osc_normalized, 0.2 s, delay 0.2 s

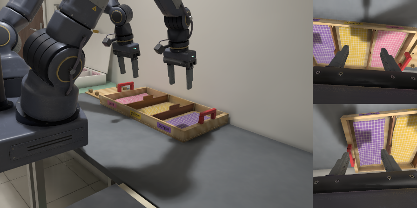R 499 -241 973, 20 0 -98, 0 100 0, 69. L 451 -11 972, 20 0 -98, 0 100 0, 70. Base. Camera -217 -819 1192, 68 66 -31, 71 -70 6

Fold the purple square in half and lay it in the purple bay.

done
